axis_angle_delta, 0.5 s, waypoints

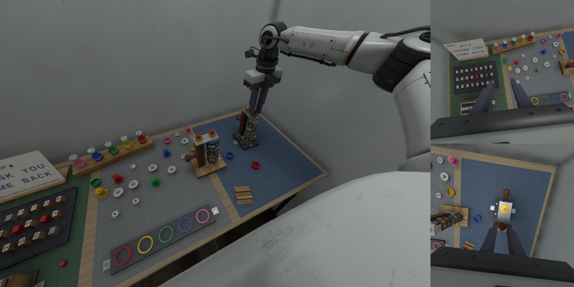R 530 -400 999, 0 0 -100, 0 -100 0, 26. L 429 320 1135, 38 0 -93, 0 -100 0, 49. Base. Head -25 48. Camera 141 -33 1357, 61 -28 -74, -42 -91 0

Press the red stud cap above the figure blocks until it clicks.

right position: 0.0 0.0 1.7; gripper: 0.0
left position: 0.0 0.0 0.0
base: 0.0 0.0 0.0
head: 0.1 0.0
